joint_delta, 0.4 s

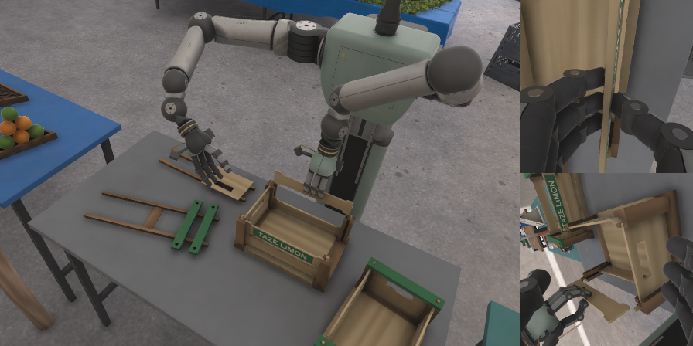R joints 86 80 -96 104 -42 38 -127, 511 -280 1043, 17 79 -58, -20 -55 -81, 99, tips 0 -59 145, 23 57 146, 0 57 146, -23 58 147. L joints 122 0 -119 125 -53 5 -150, 371 -15 994, 13 0 -99, -99 1 -13, 0, tips 0 11 145, 23 -7 146, 0 -7 146, -23 -6 147. Torso joints 787. Base. Camera 1181 179 1827, -65 -32 -69, -49 87 6

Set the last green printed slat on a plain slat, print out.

R500500500499500500500501t500500500i500500500m500500500r500500500 L488487495492501496501500t500473484i500514494m500514493r500516493 B500500500
